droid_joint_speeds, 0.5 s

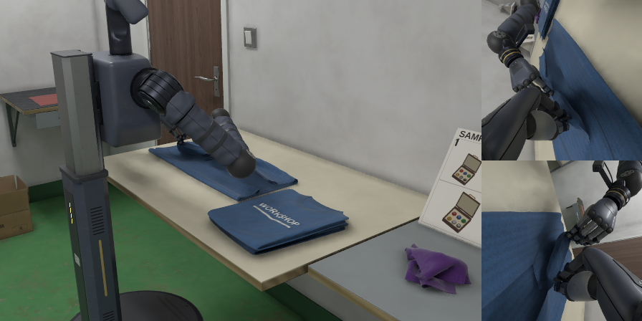R joints 39 22 -64 111 54 -53 -49, 425 101 857, 46 29 -84, -34 93 14, 0, tips 14 42 125, 20 52 126, 4 46 125, -13 47 122, -28 49 109. L joints 60 88 -92 139 58 -25 -34, 365 226 872, 48 4 -88, -9 100 -1, 0, tips 14 -42 125, 21 -54 127, 5 -47 124, -12 -47 122, -28 -49 109. Torso joints 678. Base. Camera -634 -1620 1489, 55 77 -32, 81 -58 -2

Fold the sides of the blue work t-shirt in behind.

[-0.09, 0.02, -0.04, -0.03, -0.08, 0.11, -0.05, 1.00, 0.000, 0.000, 0.000, 0.000, 0.000, 0.000, 0.000, 0.000, 0.000, 0.000, 0.000, 0.000, 0.000, 0.000, 0.000, -0.19, -0.07, -0.08, -0.09, -0.50, 0.16, 0.27, 1.00, 0.000, 0.000, 0.000, 0.000, 0.000, 0.000, 0.000, 0.000, 0.000, 0.000, 0.000, 0.000, 0.000, 0.000, 0.000, 0.000, 0.000, 0.000, 0.000]
